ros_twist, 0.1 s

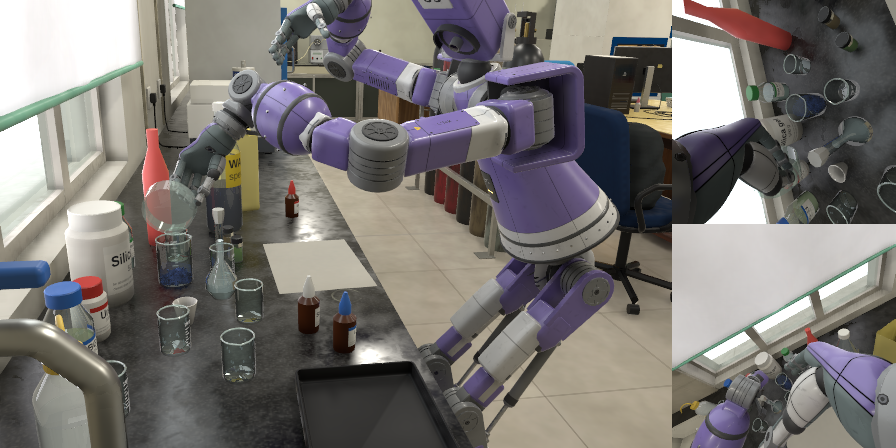R 460 -52 1266, 17 80 -57, 86 -41 -32, 96, tips 15 -12 123, 21 106 124, 4 106 125, -13 107 122. L 670 158 999, 23 72 -65, -72 58 39, 0, tips 18 -41 123, 20 -54 126, 5 -49 123, -13 -48 121. Camera 591 1204 1302, -16 -93 -32, -99 16 2

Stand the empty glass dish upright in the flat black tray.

right_twist: {linear: {x: 0.000, y: 0.000, z: 0.000}, angular: {x: 0.00, y: 0.00, z: 0.00}}
right_gripper: {position: 0.096}
right_thumb: {thumb_x: 0.000, thumb_y: 0.000, thumb_z: 0.000}
right_index: {index_x: 0.000, index_y: 0.000, index_z: 0.000}
right_middle: {middle_x: 0.000, middle_y: 0.000, middle_z: 0.000}
right_ring: {ring_x: 0.000, ring_y: 0.000, ring_z: 0.000}
left_twist: {linear: {x: -0.065, y: 0.144, z: -0.024}, angular: {x: -0.52, y: -0.16, z: 0.41}}
left_gripper: {position: 0.000}
left_thumb: {thumb_x: 0.000, thumb_y: 0.000, thumb_z: 0.000}
left_index: {index_x: 0.000, index_y: 0.000, index_z: 0.000}
left_middle: {middle_x: 0.000, middle_y: 0.000, middle_z: 0.000}
left_ring: {ring_x: 0.000, ring_y: 0.000, ring_z: 0.000}
